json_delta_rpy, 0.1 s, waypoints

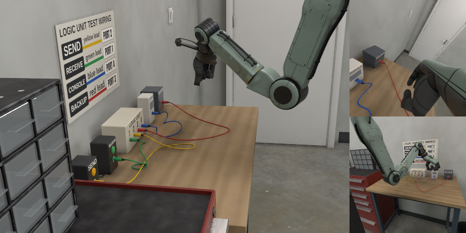R 589 -99 1022, 16 6 -98, 36 -93 0, 4, tips 22 40 128, 24 73 131, 8 52 90, -13 48 80. Base. Camera -229 1215 1438, 55 -77 -33, -82 -57 -4

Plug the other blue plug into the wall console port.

{"done": true}
